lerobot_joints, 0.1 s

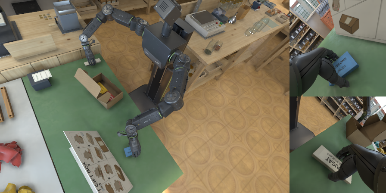R joints 92 76 -123 84 138 -57 -99, 427 -404 16, 0 0 -100, 14 99 0, 56, tips 13 5 104, 18 74 105, 4 74 105, -11 75 102, -24 77 91. L joints 92 38 -127 64 68 -66 111, 618 408 18, 0 0 -100, -32 -95 0, 72, tips 13 3 104, 18 -81 105, 3 -82 105, -11 -82 103, -24 -82 89. Torso joints 691. Base. Camera 821 521 1036, -45 -31 -84, -75 64 16
{"right_j1.pos": 92.0, "right_j2.pos": 76.2, "right_j3.pos": -122.6, "right_j4.pos": 84.2, "right_j5.pos": 138.0, "right_j6.pos": -57.3, "right_j7.pos": -99.1, "right_grip.pos": 69, "right_thumb_x.pos": 12.9, "right_thumb_y.pos": 5.4, "right_thumb_z.pos": 104.5, "right_index_x.pos": 17.6, "right_index_y.pos": 73.7, "right_index_z.pos": 105.5, "right_middle_x.pos": 3.6, "right_middle_y.pos": 74.1, "right_middle_z.pos": 105.3, "right_ring_x.pos": -10.8, "right_ring_y.pos": 75.1, "right_ring_z.pos": 102.3, "right_little_x.pos": -23.7, "right_little_y.pos": 76.5, "right_little_z.pos": 91.2, "left_j1.pos": 91.6, "left_j2.pos": 38.3, "left_j3.pos": -127.3, "left_j4.pos": 64.3, "left_j5.pos": 67.8, "left_j6.pos": -65.9, "left_j7.pos": 111.3, "left_grip.pos": 90, "left_thumb_x.pos": 12.6, "left_thumb_y.pos": 3.3, "left_thumb_z.pos": 104.4, "left_index_x.pos": 17.9, "left_index_y.pos": -81.2, "left_index_z.pos": 105.1, "left_middle_x.pos": 2.9, "left_middle_y.pos": -81.7, "left_middle_z.pos": 105.3, "left_ring_x.pos": -10.9, "left_ring_y.pos": -81.7, "left_ring_z.pos": 102.6, "left_little_x.pos": -23.6, "left_little_y.pos": -81.8, "left_little_z.pos": 89.0, "t1.pos": 691.4, "forward.pos": 0.0, "left.pos": 0.0, "turn_left.pos": 0.0}

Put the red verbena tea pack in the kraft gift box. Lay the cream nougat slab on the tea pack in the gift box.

{"right_j1.pos": 91.6, "right_j2.pos": 76.2, "right_j3.pos": -122.5, "right_j4.pos": 84.1, "right_j5.pos": 138.0, "right_j6.pos": -56.9, "right_j7.pos": -99.4, "right_grip.pos": 72, "right_thumb_x.pos": 12.8, "right_thumb_y.pos": 3.6, "right_thumb_z.pos": 104.7, "right_index_x.pos": 17.6, "right_index_y.pos": 75.0, "right_index_z.pos": 105.5, "right_middle_x.pos": 3.1, "right_middle_y.pos": 74.4, "right_middle_z.pos": 105.3, "right_ring_x.pos": -10.8, "right_ring_y.pos": 74.9, "right_ring_z.pos": 102.3, "right_little_x.pos": -23.6, "right_little_y.pos": 76.4, "right_little_z.pos": 91.4, "left_j1.pos": 91.2, "left_j2.pos": 38.2, "left_j3.pos": -127.2, "left_j4.pos": 64.1, "left_j5.pos": 67.6, "left_j6.pos": -65.7, "left_j7.pos": 111.5, "left_grip.pos": 90, "left_thumb_x.pos": 12.7, "left_thumb_y.pos": 3.3, "left_thumb_z.pos": 104.5, "left_index_x.pos": 17.9, "left_index_y.pos": -81.4, "left_index_z.pos": 105.1, "left_middle_x.pos": 2.9, "left_middle_y.pos": -81.9, "left_middle_z.pos": 105.3, "left_ring_x.pos": -11.0, "left_ring_y.pos": -81.9, "left_ring_z.pos": 102.6, "left_little_x.pos": -23.7, "left_little_y.pos": -82.2, "left_little_z.pos": 88.8, "t1.pos": 691.4, "forward.pos": -0.1, "left.pos": 0.0, "turn_left.pos": 0.0}
